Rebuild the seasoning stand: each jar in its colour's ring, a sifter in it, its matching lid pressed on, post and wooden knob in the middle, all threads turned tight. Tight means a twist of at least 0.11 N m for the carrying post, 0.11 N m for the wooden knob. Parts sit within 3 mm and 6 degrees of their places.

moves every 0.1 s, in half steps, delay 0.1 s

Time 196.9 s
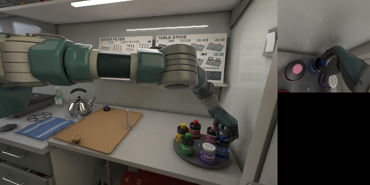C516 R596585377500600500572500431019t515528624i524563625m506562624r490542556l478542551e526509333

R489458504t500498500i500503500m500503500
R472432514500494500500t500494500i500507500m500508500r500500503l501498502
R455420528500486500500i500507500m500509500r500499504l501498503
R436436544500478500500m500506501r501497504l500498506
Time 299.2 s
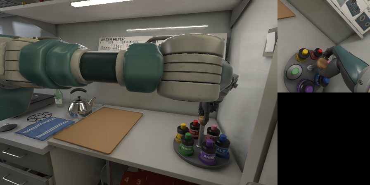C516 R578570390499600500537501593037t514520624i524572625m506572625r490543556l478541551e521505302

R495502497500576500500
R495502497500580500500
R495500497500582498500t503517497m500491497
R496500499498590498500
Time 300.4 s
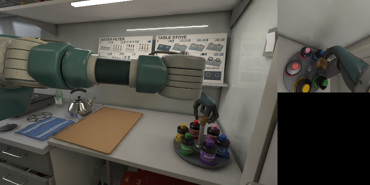C516 R578570389500600501577500437037t515520624i524573625m506571625r490543556l478541551e526512328

R496500499500610500500
R496498499500600500500e479510605
R496500499500586500500
R496500499498574498500
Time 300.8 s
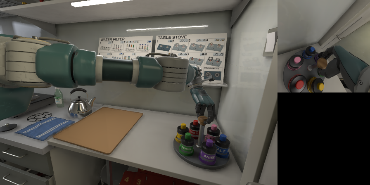C516 R578570389500600500508500400037t515520624i524572625m506572625r490543556l478541551e523513353

R495500497500550498500
hold
R495500497500504500500
hold
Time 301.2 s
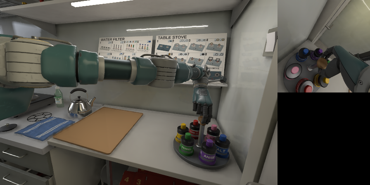C516 R578570390500600500479500402037t515520624i524573625m506572625r490543556l478541551e520514360

hold
hold
R495500497500498500500t501510498i499495499m500495498e497494507
R495500497500492500500t500502500i500499500m500499500
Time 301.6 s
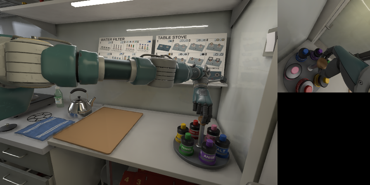C516 R578570390500600500479500402037t515520624i524573625m506572625r490543556l478541551e520513361

R495500497500478500500t500499500i500501500m500501500
R495500497500460500500t500499500i500501500m500501500
R495500497500434500500t500498500i500502500m500502500
R495498497500410500500t500498500i500503500m500502500
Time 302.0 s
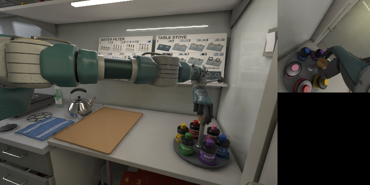C516 R578570390500600499499499400041t515518624i524574625m506574625r490543556l478541551e523512352

R495496497502396500500t500494500i500505500m500506500r500499502l500499502
R495496497502392502500t500496500r500499504l500499503
R496498499500392502500r501497505l501498506
R496500501500390500500r500499506l501500504
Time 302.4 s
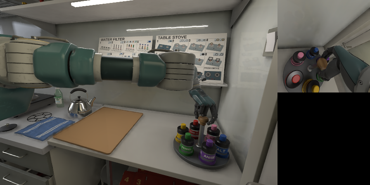C516 R578570389500600500557500418050t515514624i524579625m506579625r490542558l478541552e526510336

R498498500500390500500l500500502
R498498498500390500500r500501503l500500502
R497498496502392502500r500500502
R498498498502392502500r500500502
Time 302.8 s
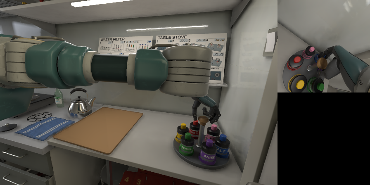C516 R578570389500600499599500489052t515513624i524580625m506580625r490541564l478540557e524508312

R498496498502398502500l501500501
R498496498502404500500l501500501
R500496498502412502500
R500498498502418502500l500499501
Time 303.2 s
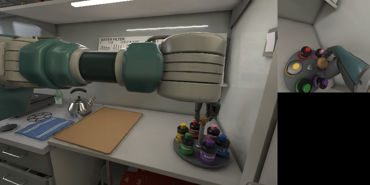C516 R578570389500600499583500556052t515513624i524580625m506580625r490541566l479540559e521505301

R500498500502422502500
R500498500502424500500
R500496500502424500500
R498496500502424500500
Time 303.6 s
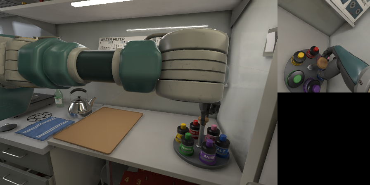C516 R578570389500600500542501591052t515513624i524580625m506580625r490541566l478539559e521506303

R496496501502418500500
R494498501500408500500
R494496501502422500500
R494496501502456500500
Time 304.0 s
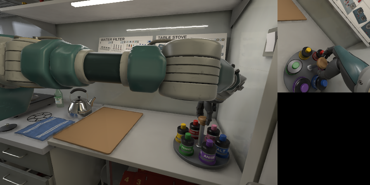C516 R578570389500600500486500599052t515513624i524580625m506580625r490541566l478539560e525508314

hold
Re501494514
hold
Re501494514
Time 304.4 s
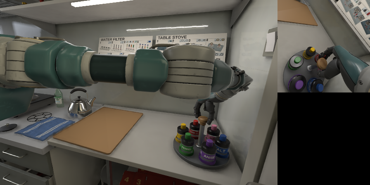C516 R578569389500600501475499597052t515513624i524580625m506580625r490541566l478539560e525509316

Re501494514
hold
hold
R498498498500504500500t500505500i500495500m500495500
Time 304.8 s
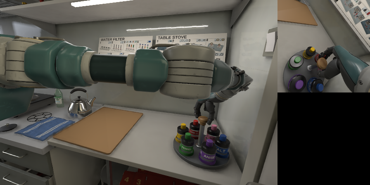C516 R578570390500600500475500597052t515513624i524580625m506580625r490541566l478539560e525509316

R498498498500508500500
R498498498500510500500t500505500i500495500m500495500
R495498497500510500500t500504500i500496500m500495500
R495498497500520500500t500504500i500496500m500495500
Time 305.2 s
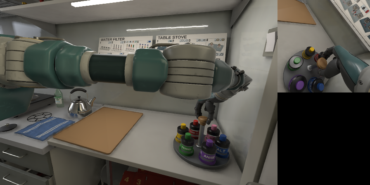C516 R578570390500600500481500598041t515519624i524574625m506574625r490541566l478539560e525508314

R496498499500536500500t500499500i500501500m500495500
R497498496500556498500t501506499i500498500m500498499
R497500496500572498500t502513498i499495499m500496498r500500497l501501498
R495500497500580500500t502519496i499492498m500493497
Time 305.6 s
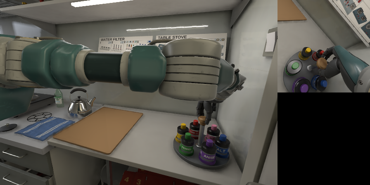C516 R578570390500600500508500600039t514519624i524574625m506573625r490541566l479539559e523507309

R496498499500580500500t502514497i499493499r500500497l501501497
R496498499500578500500t502515497i499491499m500492498r500500497
R494498499500576500500l500500498
R494498501500578500500r500500497l500500498
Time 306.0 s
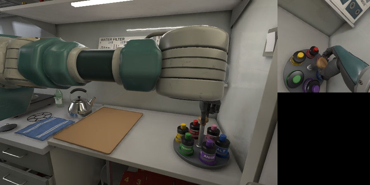C516 R578570389500600500559500581037t515521624i524574625m506573625r490541562l479540556e521505301

R496498501500578500500l500500498
R496498501500588500500r500501497l500501498
R496498501500600500500
R496498501498608498500r500501497l500501498
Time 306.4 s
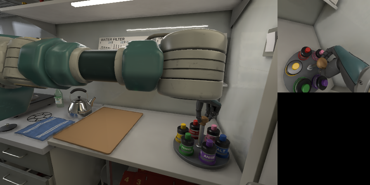C516 R578570389500600501596500528037t514521624i524573625m506573625r490541558l478541553e522506306

R496498501498610498500
R498498500498610500500e518522594
R498498498500612500500r499501499l500501499
R498498498498612500500
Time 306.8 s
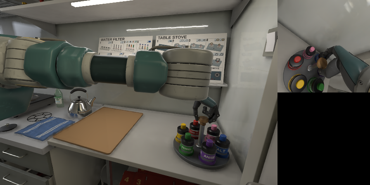C516 R578570389500600501589500454037t514520624i524573625m506572625r490542556l478541551e526510323

R496498499498612500500
R496498501498610500500
R496498499498610500500t504516497r500501500
R496498499500600500500
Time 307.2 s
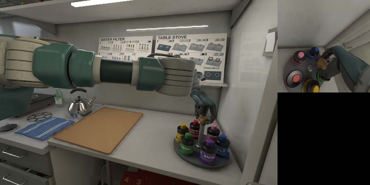C516 R578570390501600500542500409037t513521624i524573625m506572625r489543556l478542551e525514338

R494500499500586502500e477498597
R493500497500574502500e473486596
R496498499500554500500
R496500499500528500500
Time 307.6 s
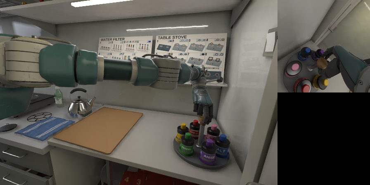C516 R578570390500600500483500402037t514521624i524573626m506573625r490543556l478542551e521514360

hold
Rt505516496
hold
R495498497500500500500
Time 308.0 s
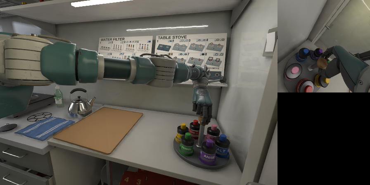C516 R578570390500600500479500402037t514521624i524573626m506573625r490543556l478542551e520514362

hold
hold
hold
R495498497502498502500t504512498i499494499m499494498
R495498497502492502500t501505499i500498499m500498499
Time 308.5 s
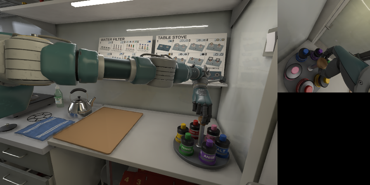C516 R578570390501600499479500402037t514521624i523573626m506573625r490543556l478542551e520514361

R495500497500478502500t500499500i500501500m500501500
R497500496500460502500t500499500i500501500
R497498496500436502500t500498500i500501500m500502500
R495498497500414502500t500498500i500502500m500502500e523486417
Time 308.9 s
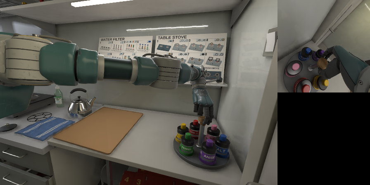C516 R578570390500600500505500400041t515518624i524575625m506575625r490543556l478542551e523513352

R493498497500400502500t500495500i500505500m500505500r500499501l500500501
R493498497500394502500t500495500r500498503l501498503
R496498499500390500500t500497500r501497504l501497504
R496498499500390500500r500499506l500499504
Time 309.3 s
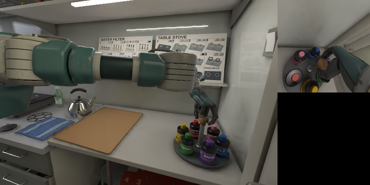C516 R578570389500600500570500429051t514513624i524579625m506579625r490541559l478540554e526510332

R496498499502390502500t501500500l500500503
R496498499502392502500r500499503l500500503
R498498498502392502500r500500502
R498496498500392500500r500500502
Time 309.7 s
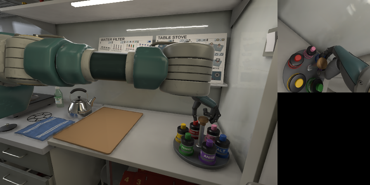C516 R578570389500600500600500496051t515513624i524580625m506580625r490540564l478540558e524507312

R498496498502396500500r500500502l501500501
R498496500502404502500l501500501
R500498500502414502500
R500496500502422502500l500499501
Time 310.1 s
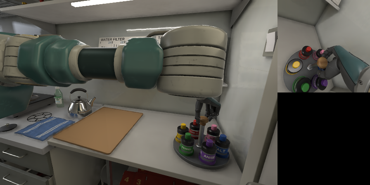C516 R578570389500600499580501560051t515513624i524580625m506580625r490540566l479540559e521504302

R500496498502426500500
R500496498502426500500
R498498498502426500500
R498498500500426500500
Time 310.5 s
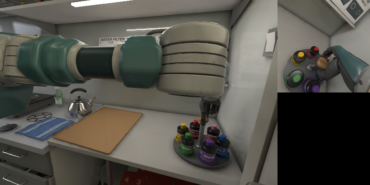C516 R578570389500600500540500591051t515513624i524580625m506580625r490540566l478539560e521504303

R496498501500422500500
R496496501500412500500
R494494501502412500500
R494494501502442500500
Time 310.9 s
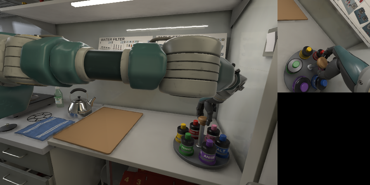C516 R579570389500600500485500599051t515513624i524580625m506580625r490540566l478539560e524507313

R494498499502476500500
Re501496516
R495498497500500500500
R498498498
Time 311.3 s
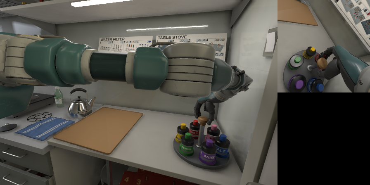C516 R578570389500600501474499597051t515513624i524580625m506580625r490540566l478539560e525508316

hold
Rt500501500i500499500m500499500
R496498499500502500500t500505500i500495500m500495500
R497498496500506500500
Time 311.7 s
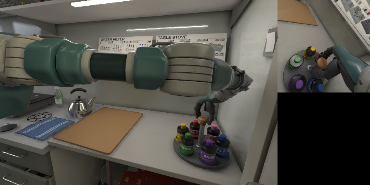C516 R578570390500600500474500597050t515514624i524579625m506579625r490540566l478539560e525508316

R497498496500510500500t500505500i500495500m500495500
R497498496500512500500t500504500i500495500m500495500
R496498499500518500500t500503500i500499500m500495500
R498498498500528500500t500501500i500499500m500499500
